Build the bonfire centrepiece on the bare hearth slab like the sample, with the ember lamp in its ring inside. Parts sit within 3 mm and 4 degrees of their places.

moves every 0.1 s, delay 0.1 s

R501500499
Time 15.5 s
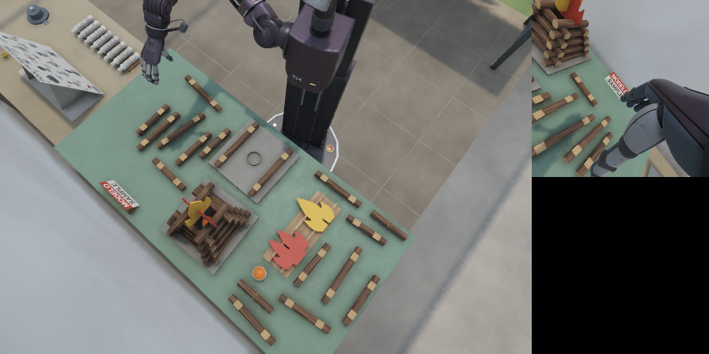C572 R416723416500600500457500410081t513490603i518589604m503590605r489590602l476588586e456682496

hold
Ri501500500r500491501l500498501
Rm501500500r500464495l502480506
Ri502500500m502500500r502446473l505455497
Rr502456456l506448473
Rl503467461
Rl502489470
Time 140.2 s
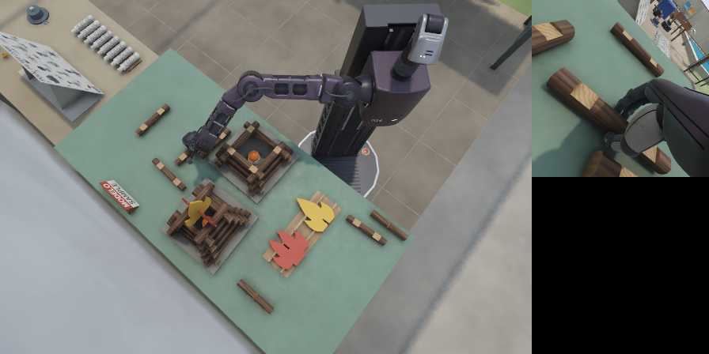C572 R427803380500600500426500567025t513522604i520560605m505559605r492534555l482533549e491723401

Rm500495500
Rm500495500
R501499500m500495500
Rm500497500
Rt501510498i500497499m500497498r500500499l500500499
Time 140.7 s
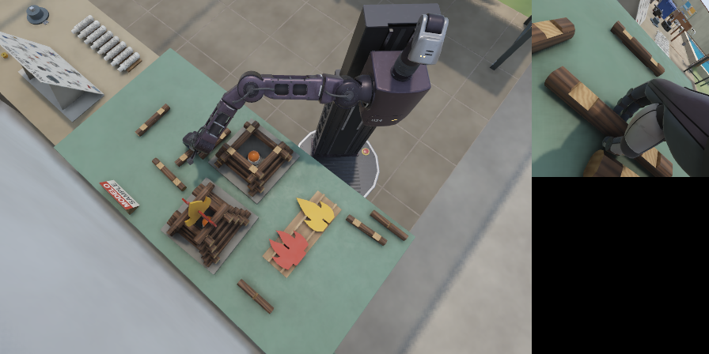C572 R427803380500600500426500567028t512517604i520562605m505554606r492534556l482533550e491723400

Rt502519496i499492499m500494497r500500497l500500498
Rt502524493i499490498m499490495
Rt501519495m499488495l501500498
Rt501519494i500492498m499485494r500500498l501500498
Rt500519494r500500498
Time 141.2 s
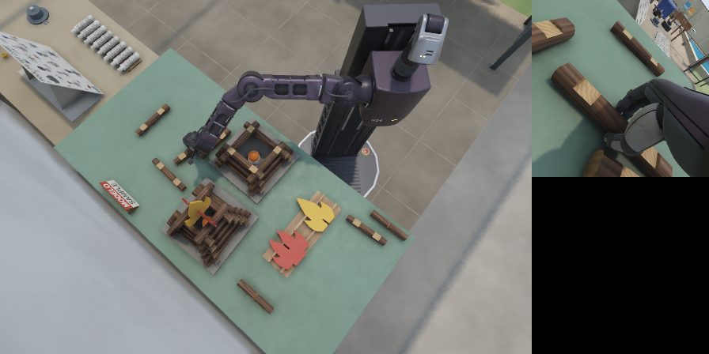C572 R427803380500600500426500567021t514522604i519557604m505555605r492534553l482533548e491723400

R501498500r500500498l500500498
Rr500500498l500500498
hold
Rt500520493m500487494r500500498l500500498
hold
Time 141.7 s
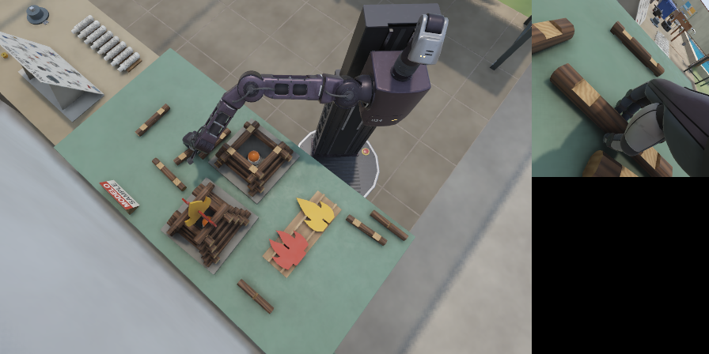C572 R427803380500600500426500567021t513522604i520556604m505554605r492534550l482533545e491723400

hold
R502485500r500501499l500501499
R503470500500499499500
R509457500499496498500
R516452499497492496500
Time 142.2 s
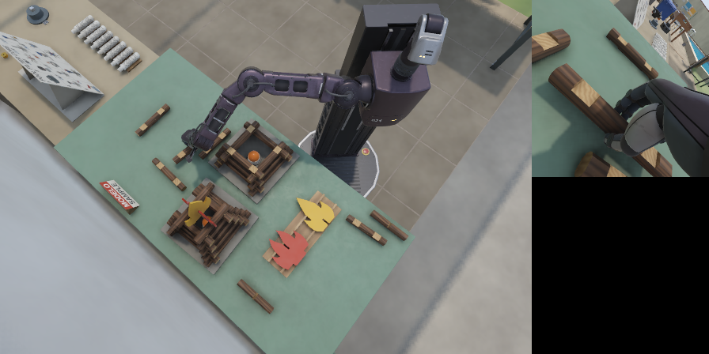C572 R427795380501600500425501566021t513522604i520556604m506554605r492535548l482534543e491720403

R524446498494488494500r499501499l500501499
R531442496492484492500
R538442493491479493500
R543444489490476494500
R548451484488472496500e524485543
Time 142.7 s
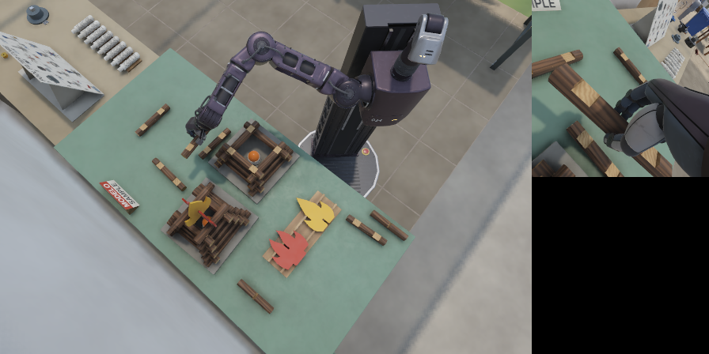C572 R441768378511599490411515543021t513522604i520556604m506554605r491535547l482535542e498703421

R552458479485469498500
R556468475484466499500
R559476471484464501500
R561485466484462502500
R561491464484462502500
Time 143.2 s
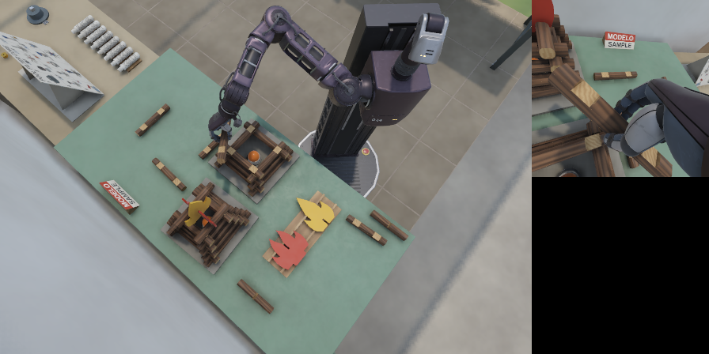C572 R471751364523594475404517479021t513522604i520556604m506554605r491535547l482535542e511702443

R561496462486462501500
R561500461487463501500e491527500
R561504459489464501500e484526489
R560506459491465501500e480522482
R561507459493466501500e476518469
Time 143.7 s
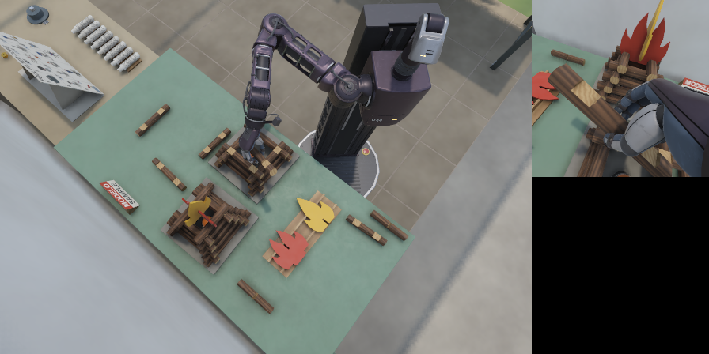C572 R498751348535590474430506429021t513522604i520556604m506554605r491535547l482535542e508711444

R561508459495466500500
R561509459498468500500
R562509458500469501500
R563509459502471501500
R563509461504473501500
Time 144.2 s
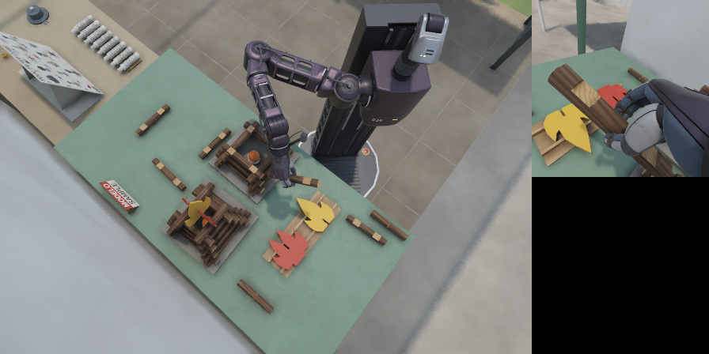C572 R527755329543590492478502402021t513522604i520556604m506554605r491535547l482535542e495717423

R563509463506476502500
R564508465507478503500
R567508468508482504500
R569507472509485505500e523520410
R570505478509490507500e533510415
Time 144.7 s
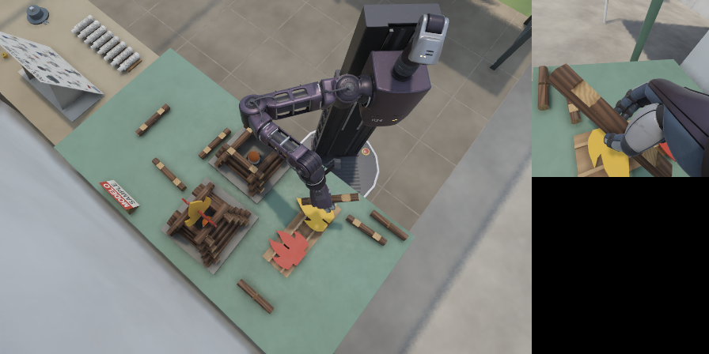C572 R559759313537591519515514402021t513522604i520556604m506554605r491535547l482535542e492728380

R571503484508495508500e541494423
R572503493506502510500
R573503501503508512500
R572504510497515514500e563444447
R571503517492519515500e579423455
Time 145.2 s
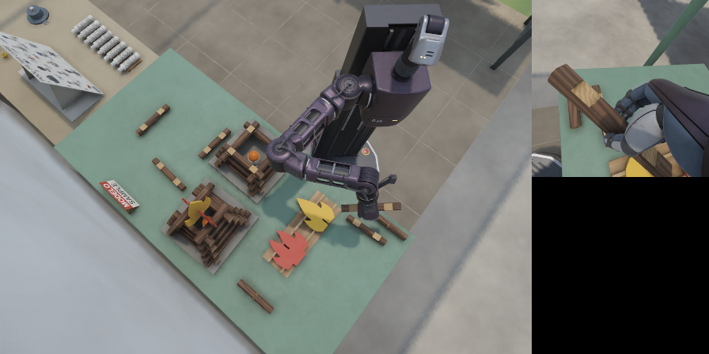C572 R594762308522593530512528405021t513522604i520556604m506554605r491535547l482535542e514728342

R566503522488523516500e597415468
R563504525485523516500e616426484
R549503520485519513500e607438504
R535502517488514510500e584458514
R518501510493508505500e548479512
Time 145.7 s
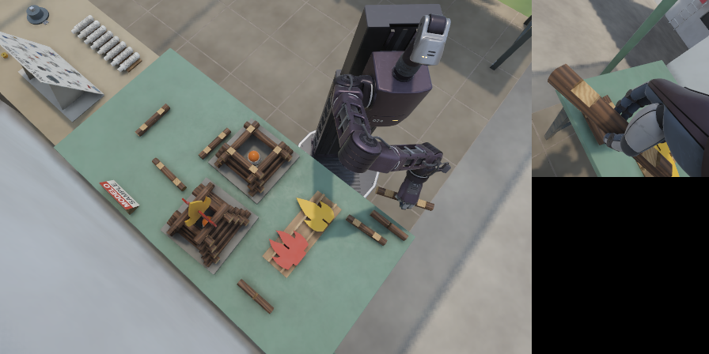C572 R624764318502600503471503404021t513522604i520556604m506554605r491535547l482535542e570688331

R507500505
Rt499520494r500501499
hold
hold
hold
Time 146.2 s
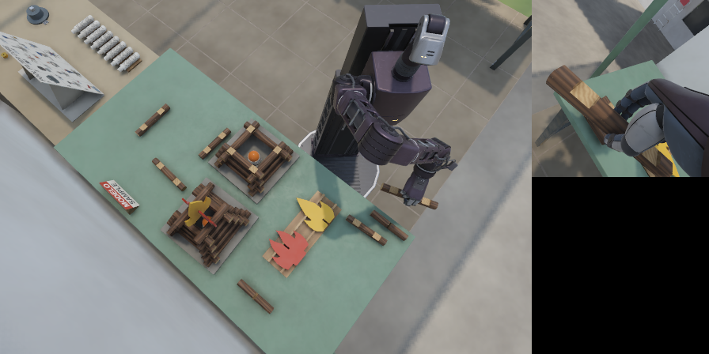C572 R625764319500600500469500405021t512521604i520555604m506554605r491536547l482535542e575686332

hold
R500500501
hold
Rt502521493
R501500501
hold
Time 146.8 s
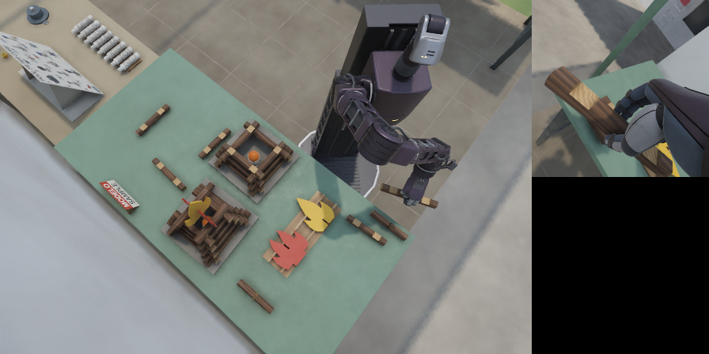C572 R625764319500600501469501405021t512521604i520555604m506554605r491536547l482535542e575686332

hold
B499499499
B496494497
B492486493
B487479488
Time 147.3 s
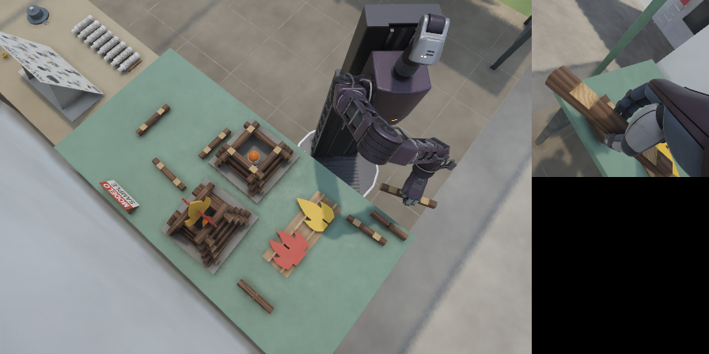C572 R624765319500600501468501405021t512521604i520555604m506554605r491536547l482535542e573686333

B482472484
B478465481
R499499502 B475459478
B471454474
Rt503521493 B468449471
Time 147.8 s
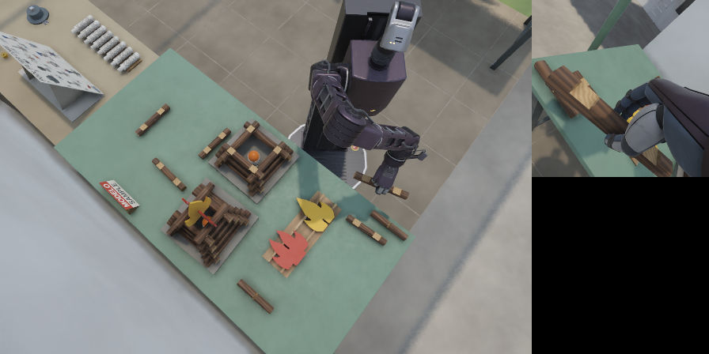C572 R599765330500600501462501408021t512521604i520555604m506554605r491536547l482535542e552686345

B465445469
B463443468
B462441467
B461440467
B461440467
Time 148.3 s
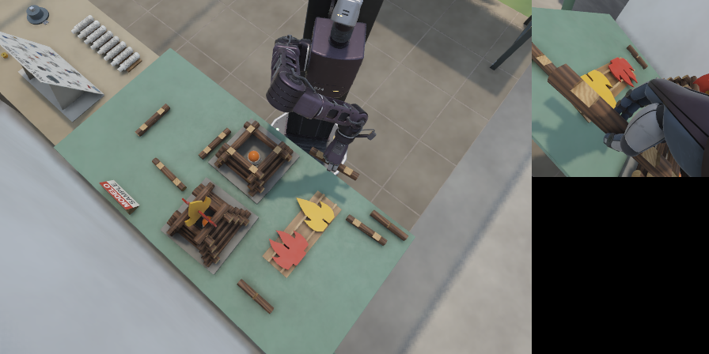C572 R554765354500600501450501413021t513522604i520556604m506554605r491536547l482535542e507686377

B463442467
B464444468
B466447470
B469451473
B471455475
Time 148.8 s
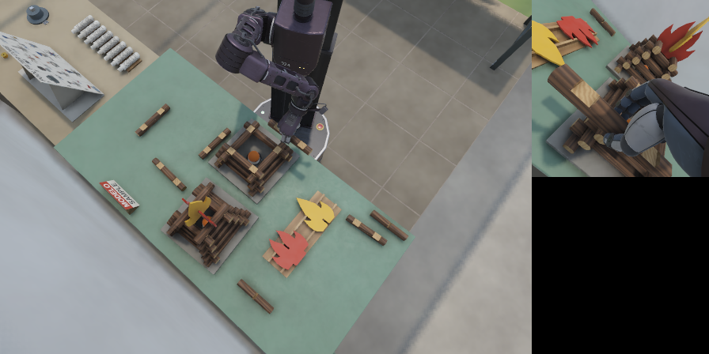C572 R518765380500600500440501420021t513522604i520556604m506554605r491536547l482535542e474686408

B475460478
B479467482
B483473485
B488481489
B493488493
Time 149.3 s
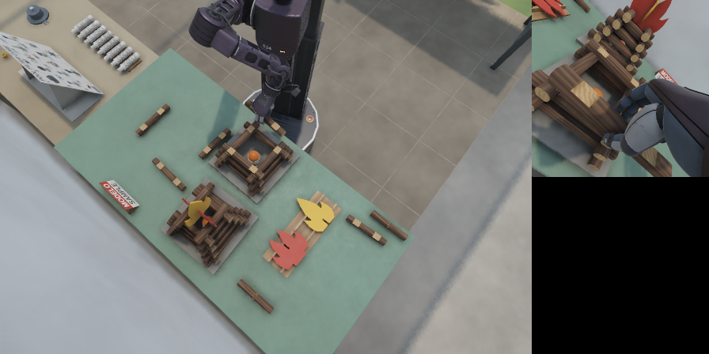C572 R500764395500600500436501423021t513522604i520556604m506554605r491536547l482535542e459686425

hold
Rt501520493
hold
hold
hold
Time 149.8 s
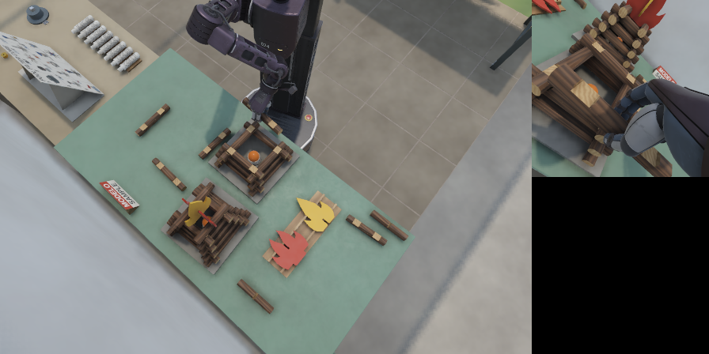C572 R498765397500600501435501424021t513522604i520556604m506554605r491536547l482535542e456686428

R502503492e506499499
R504507480e511501496
R505512468e509513490
R505515463e501530483
R504517469499499500500e496535483
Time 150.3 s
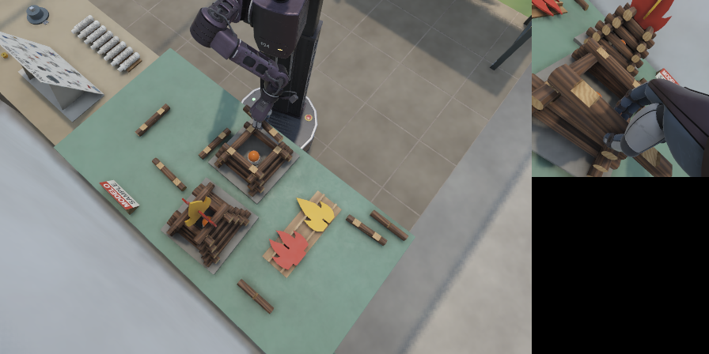C572 R499768388500600501435501424021t513522604i520556604m506554605r491536547l482535542e459688427

R502515480e497528487
R502510491
hold
hold
hold
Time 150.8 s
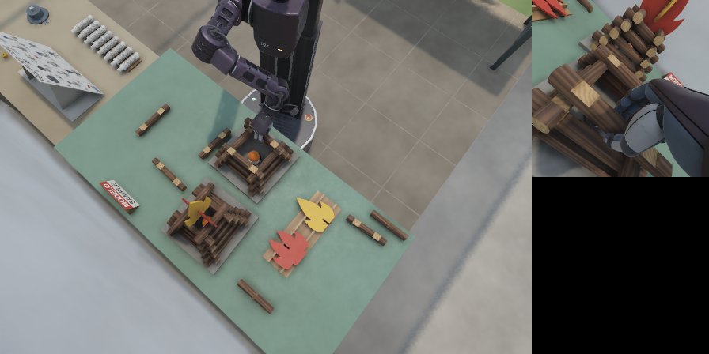C572 R500773381500600500436500423021t513522604i520556604m506554605r491536547l482535542e458699421

hold
R501502500500497500500
R501504500500495501500e496506499
R500507500500495501500t500520494
R500508500499496501500
R501509500
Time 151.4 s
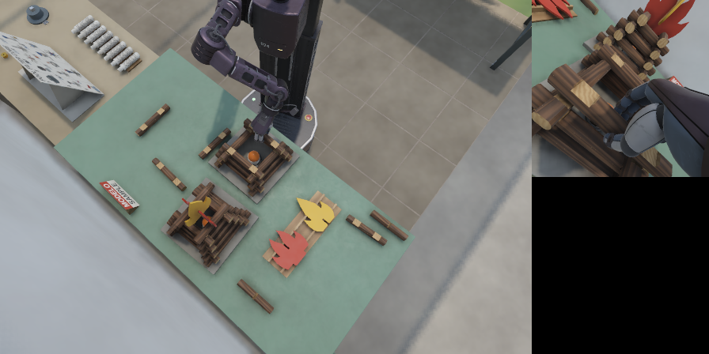C572 R500775380500600500439500420021t513521604i520556604m506554605r491536547l482535542e457701421

R501509501e498510497
R501506501
hold
hold
R501500500t500511498i499497500m499493498
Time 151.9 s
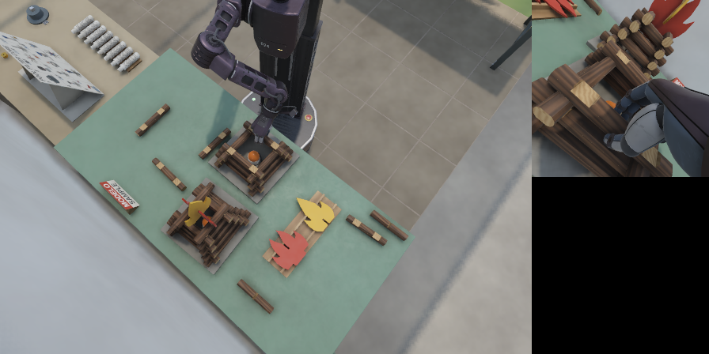C572 R500778380499600499441499419021t513521604i520556604m506554605r491536547l482535542e457704420

R501499500t500499500i500499500m500499500
Rt500498500i500502500m500502500
R501499501t500496500i500504500m500504500
Rt500492499i500510500m500512499r500500501l500500501
Rt500493500i500509501r500498505l500499503
Rt500496500i500505501m500507500r500499504l501498505
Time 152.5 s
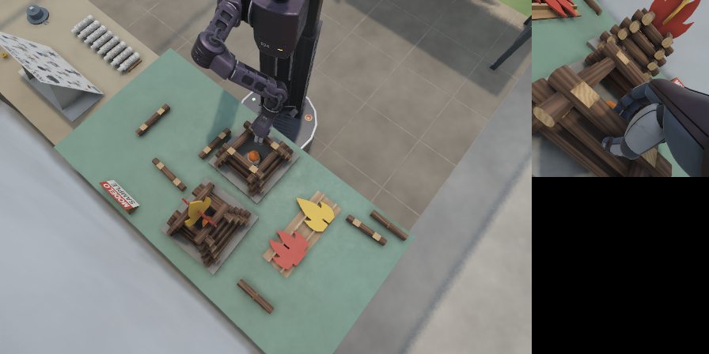C572 R500778380499600499441499419035t513515604i520563605m506562605r491536547l481535543e457704420

R500497500r500498506l500499503
R500486500t500501500l501498503e501486505
R499473500r500499504l501499502e505469511
R493460499r500500502l501499502e505453520
R484455496500501500500e500451526
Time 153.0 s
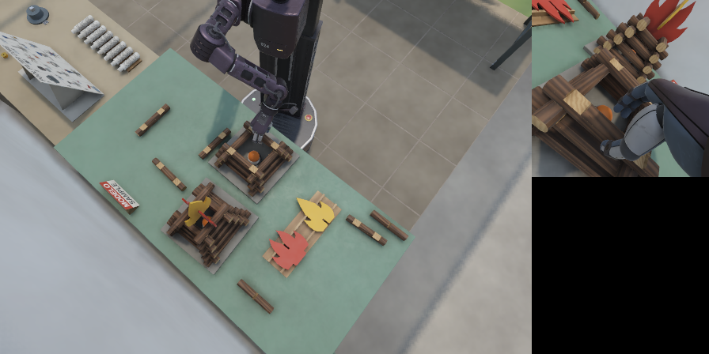C572 R499771380499600499441499419040t513513604i520565606m506566605r491533554l482532548e457698422

R467463491l500500501e484466525
R452478486501502499500l500500501e469487519
R442496483501502499500e460504513
R439507482500503500500e458516509
R439513482e461520508
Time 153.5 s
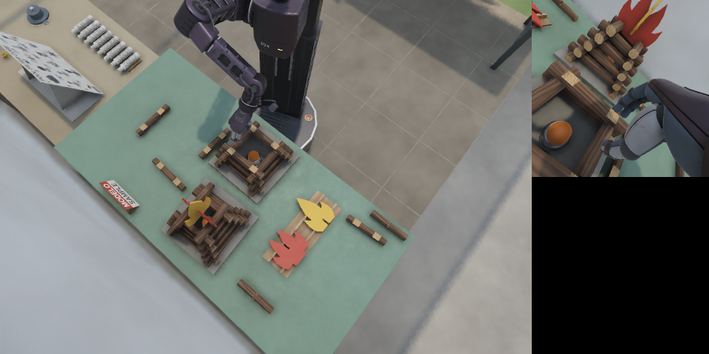C572 R479759374500600500439500421040t513513604i520565606m506566605r491534555l482532549e448685432

R440514482500502501500e465520509
R440514483500502500500e471518509
R440514483500503500500e470524509
R440514482e471528508
R440514482499502500500e475530506
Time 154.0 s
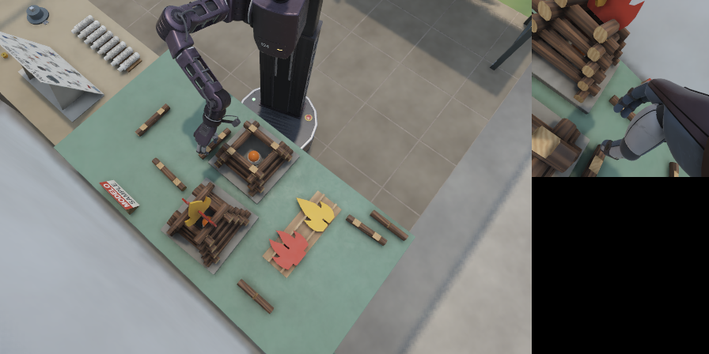C572 R448766365500600501436501423040t513513604i520565606m506566605r491534555l482532549e431696436

R440514482499502500500e479531505
R441515483499503501500e485531502
R442519483e492528498
R446524483499502500500
R454532486499502500500
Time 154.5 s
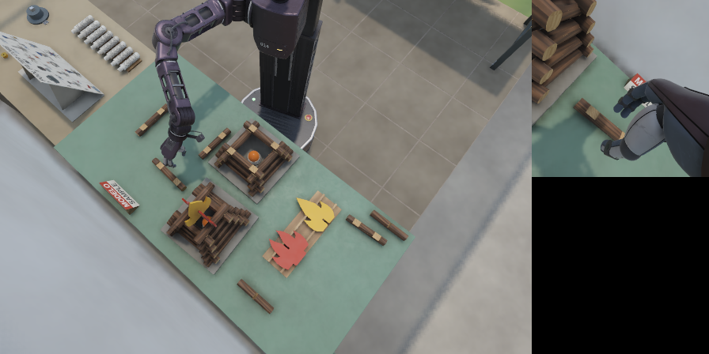C572 R415776355501600500433501426040t513513604i520565606m506566605r491534555l482532549e422713437

R464539489
R480536493
R493528496
R500514499
hold
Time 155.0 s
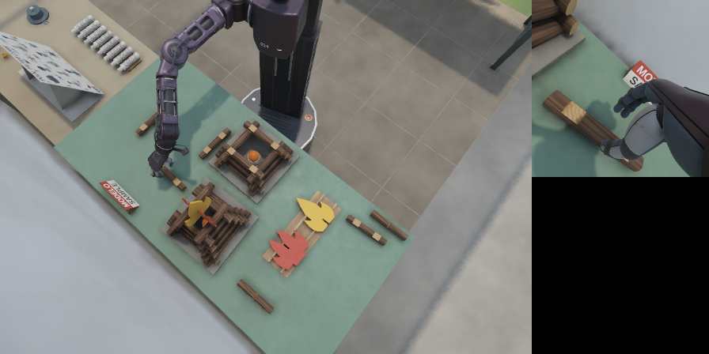C572 R404791352501600500432501426040t513513604i520565606m506566605r491534555l482532549e423726434

hold
hold
R502499500
R502499499
hold
R502499500
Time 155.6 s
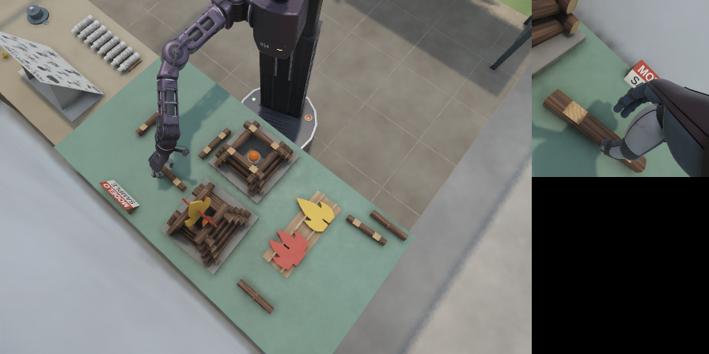C572 R404792351500600500432500426040t513513604i520565606m506566605r491534555l482532549e424727434

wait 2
R501500501t500501500i500498500m500499500
R501509501501501500500t500504500m500498500
R501520502t501511499i500494499m499495499r500500499l500501499
R501525501t500504500i500497500m500498500r500500501l500500501
R501523501500500501500t501509499i500494499m500494499r500500498l500501499
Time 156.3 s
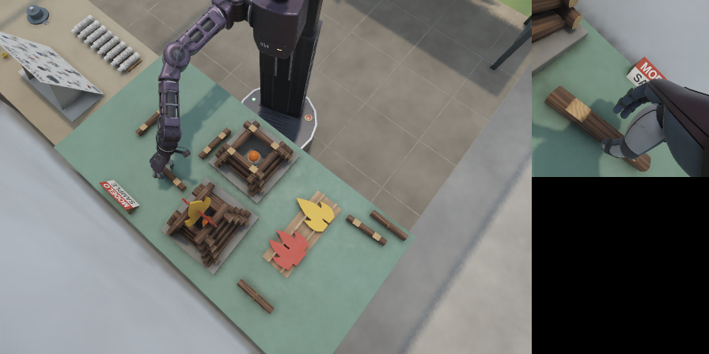C572 R405796352501600501432501427034t513517604i520563605m505564605r491534555l482532549e425729433

R501515501t499502500i500496500m500496500r500500501l500500501
R501507501i500496500m500495500
R501502501t499496501i500501501m500496501
Rm500496500
Rt501505499i500497499m500499499r500500499
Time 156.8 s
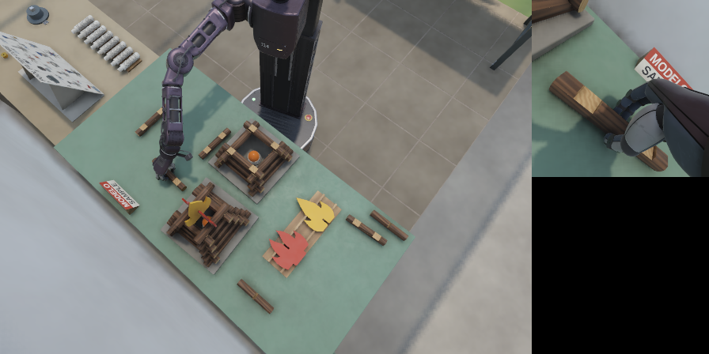C572 R404803352500600501432500427025t512520604i520559606m505558606r491534556l482533550e426734432

Rt501515497i499492498m500495498r500500498l501500498
Rt502522493i499489496m499492496r500500497
Ri499490497m499490496
Rt502520494i499488497m499489496r500500498l501500498
Rr500500498
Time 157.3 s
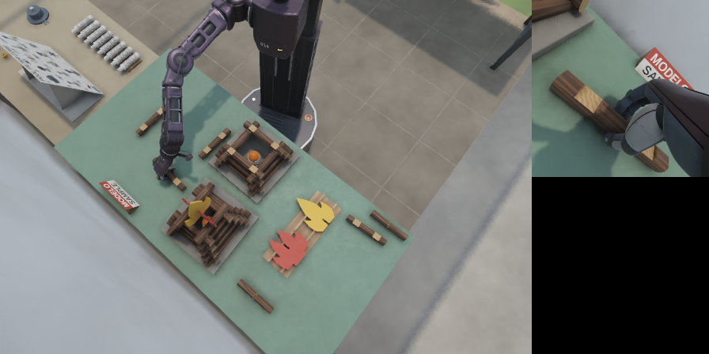C572 R405803352500600501432500427021t513523604i520557605m505557605r492534553l482533548e426734432

Rr500500498l501500498
Rt502521493r500500498l500500498
hold
R500499501i498490497r500500498l500500498
hold
hold
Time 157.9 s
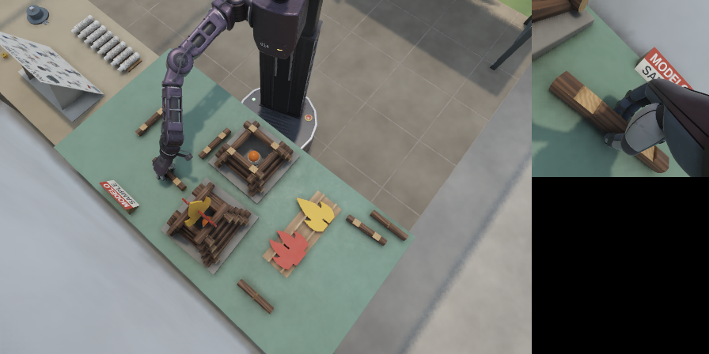C572 R404803352500600501432500427021t512522604i519556605m505556605r492533549l482533544e426734432

Rr500501498l500501499
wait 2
R502486501e498487501
R503472501
R506454501500498500500
R513446502500494500500
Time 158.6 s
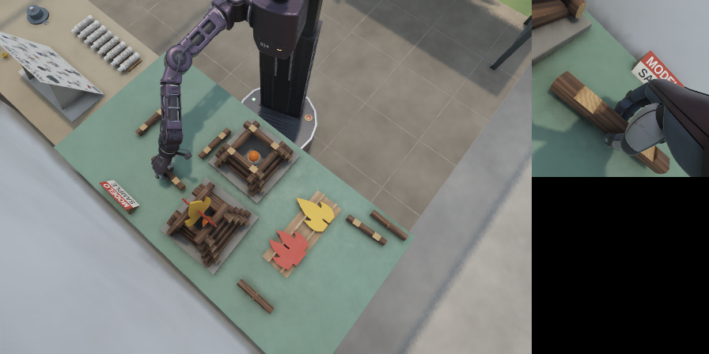C572 R404798352500600500432500427021t512522604i519556605m505556605r492534548l482534543e425730433

R525443503500488500500
R539448503500482500500e492464513
R551459504500476500500
R559470505501472500500
R563478505501470500500
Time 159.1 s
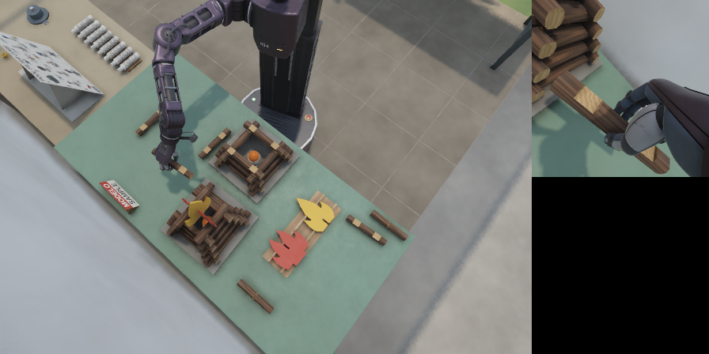C572 R421772353499600500455499411021t512523604i519556605m505556605r492534548l482534543e420711440

R565482505501469499500e503489501
R566484505500469499500e506490497
R567484505500468499500t501521493i499489497m500491497r500501499l500501499
R568485505500468500500
R567486505500468500500
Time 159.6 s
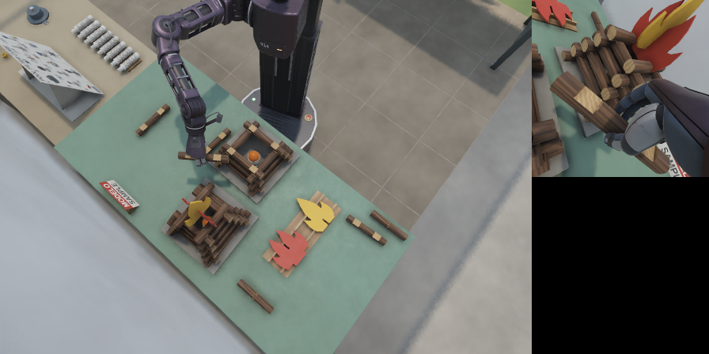C572 R449764355499600500500500400021t512523604i519556605m505556605r492534548l482534543e422707439

R567485505500469500500
R566485505501469499500e520501483
R566489506501468499500e524503480
R564495505500469499500
R556509504500474500500
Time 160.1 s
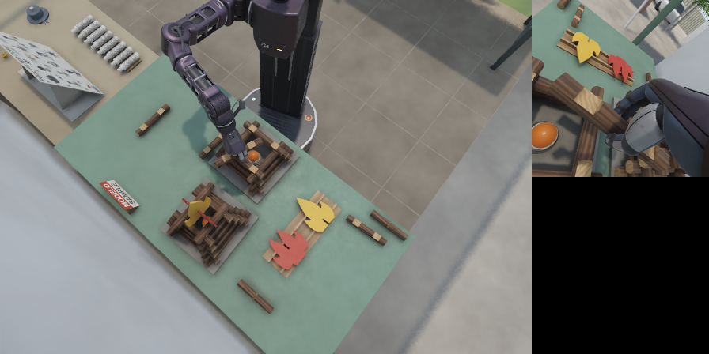C572 R485757358499600500557501418021t511523604i519556605m505556605r492535547l482535542e433708429

R544522504500479500500
R527528503500487500500
R513526502499494499500
R505516501
hold
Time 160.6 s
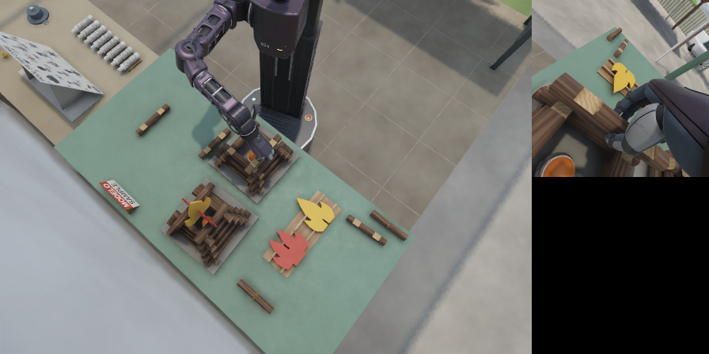C572 R500767359499600500576500435021t511523604i519556605m505556605r492535547l482535542e439716424

R501500501
hold
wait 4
R501500500
hold
hold
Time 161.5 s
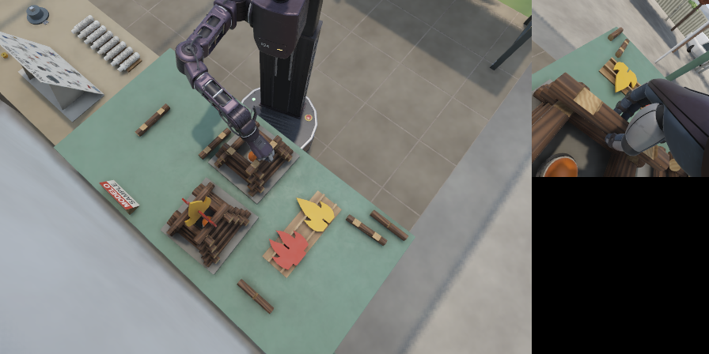C572 R501769359500600499576500435021t511523604i519556605m505556605r492535547l482535542e439718424

R501499501
hold
R501502502t503520493m500490496r499501500
R501507503501502500500
R501510503
R501511502e500502500
R501509501
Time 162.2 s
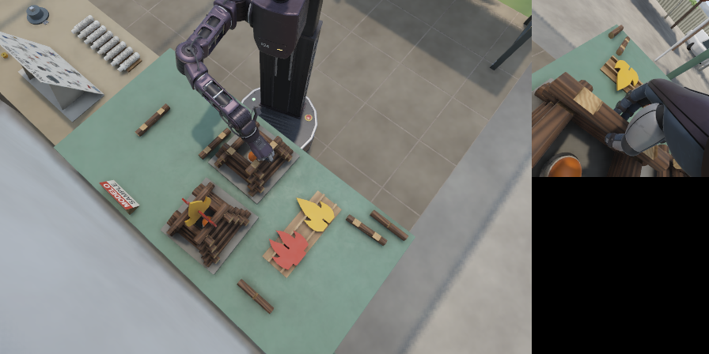C572 R501771360500600500575500433021t512523604i520556605m505556605r491536547l482535542e439719424

hold
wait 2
R501499500t502511497i499494498m500495498
R501498500t500499500i500499500m500499500
Rt500498500i500502500m500502500
Rt500496500i500504500m500504500
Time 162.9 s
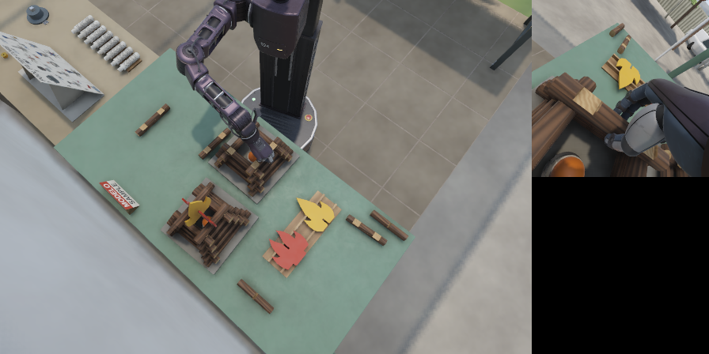C572 R501773360500600500575500433022t512522604i519556605m505556605r491536547l482535542e439719423

Rt500492500i500510500m500510500r500500501l500500501
Rt501492500m500508500r501497503l500499502
Rt501495500i500505500m500505500r500498505l501498505
Rr500499503l500499503
R501493501r500500502
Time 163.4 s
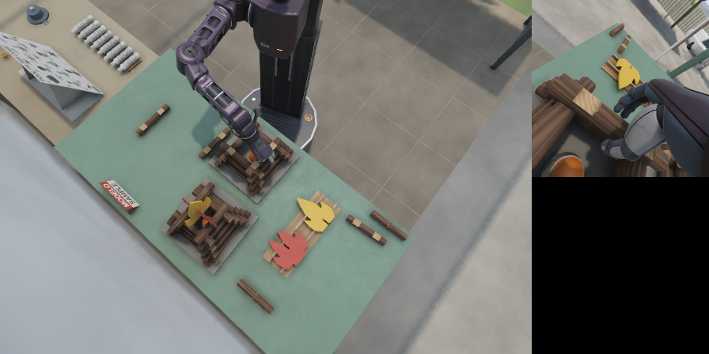C572 R501773360500600500575500433040t512513604i520566605m505566605r492534550l482534545e439719423

R501481501r500500502l500500501
R497469503
R487464508
R471470514r500500502l500500501e475483519
R454484521l500500501e462492528
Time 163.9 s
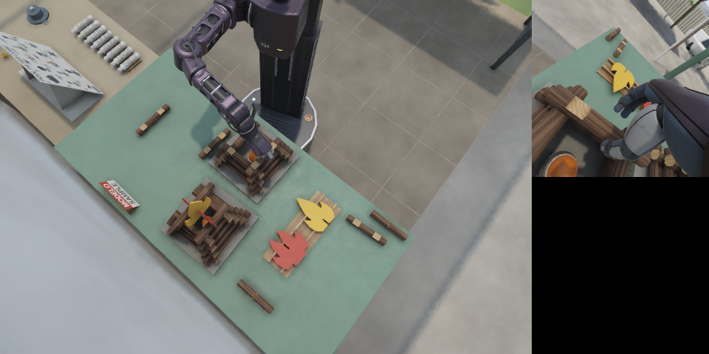C572 R499763361500600500574500433040t512513604i520566605m505566605r492534553l482533547e437714425

R443500526r500500502l500500501e455502535
R439511529500499500500l501500501e455510538
R439516529l501500501
R440518528l501500501
R441518528l500500501
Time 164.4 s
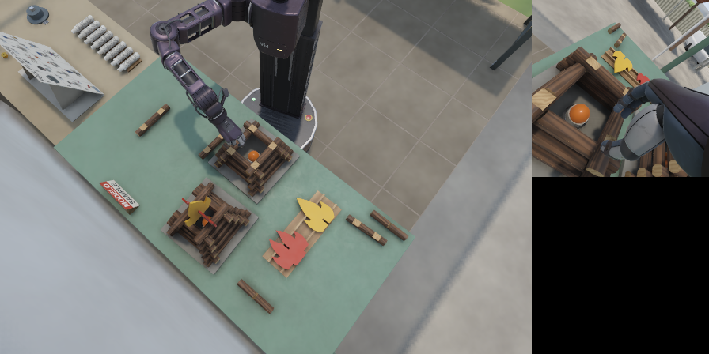C572 R468763374500600499575499434040t512513604i520566605m505566605r492534555l482533549e413717447

R440518528e473515541
R439518528501499500500e477512542
R440518528
R440518528
R441517527501499501500
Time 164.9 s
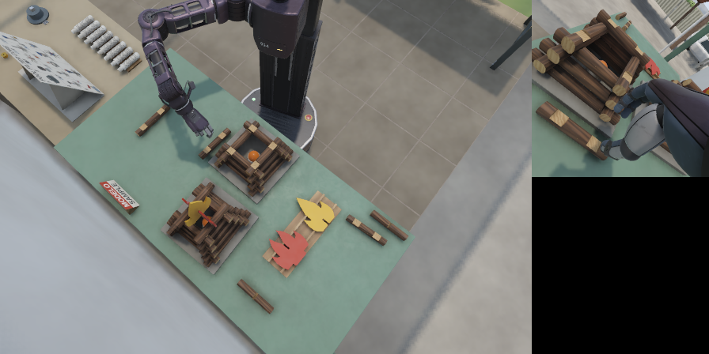C572 R440771386500600500575499434040t512513604i520566605m505566605r492534555l482533550e403723463

R440517527
R440517527
R440517528e495507521
R440517527e498505517
R441517527500499501500e499508510
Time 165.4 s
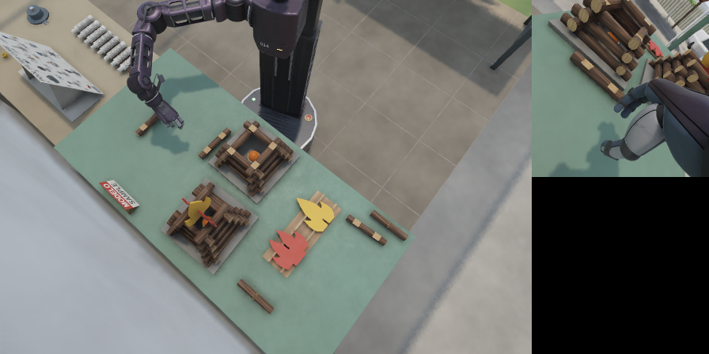C572 R410780400500600500576500435040t512513604i520566605m505566605r492534555l482533550e399729478

R442518527e500509502
R449518523e501509495
R462516517e502509492
R478512510e502507492
R491505505
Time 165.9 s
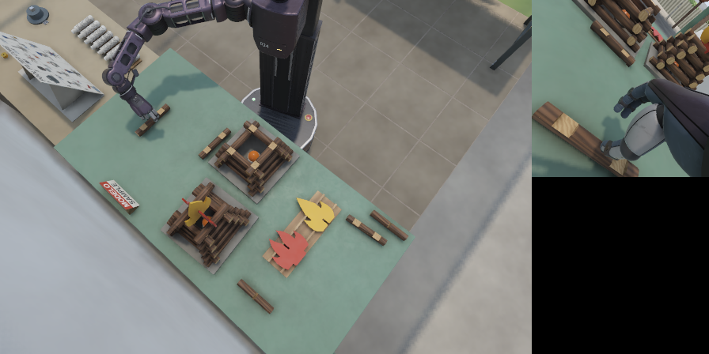C572 R383789412500600500577500436040t512513604i520566605m505566605r492534555l482533550e399733479

hold
hold
hold
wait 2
R502500499
hold
